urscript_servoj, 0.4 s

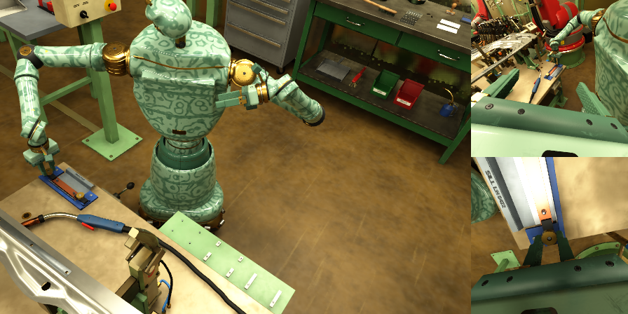R joints 89 89 -103 110 -123 75 -54, 387 -478 727, 1 -1 -100, 84 -54 1, 27. L joints 48 66 3 135 -68 74 -69, 362 166 1129, 10 -95 -29, -91 3 -41, 110. Torso joints 207. Base. Camera 1319 174 1824, -71 5 -70, -4 99 11
servoj([1.5524, 1.5524, -1.7968, 1.9222, -2.1387, 1.3043, -0.9453]) # right
rq_move(192) # right
servoj([0.8416, 1.1576, 0.0470, 2.3586, -1.1782, 1.2936, -1.1972]) # left
rq_move(0) # left
set_torso([0.207])
set_base([0.000, 0.000, 0.0000])

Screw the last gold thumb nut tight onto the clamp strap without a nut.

servoj([1.5106, 1.5480, -1.7578, 1.9175, -2.1369, 1.2990, -0.2866]) # right
rq_move(254) # right
servoj([0.8460, 1.1572, 0.0425, 2.3574, -1.1790, 1.2934, -1.1964]) # left
set_base([0.000, 0.000, 0.0001])
